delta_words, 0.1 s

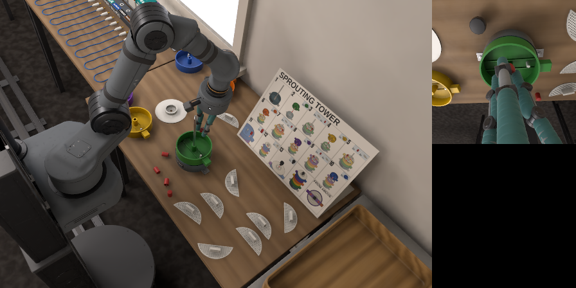R 30 960 777, -15 99 5, 95 16 -27, 20. Base. Camera 1092, 6 80 60, 100 -8 0

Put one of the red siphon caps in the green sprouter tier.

R right 16 down 8 near 42 cw 17 tipleft 1 close 3
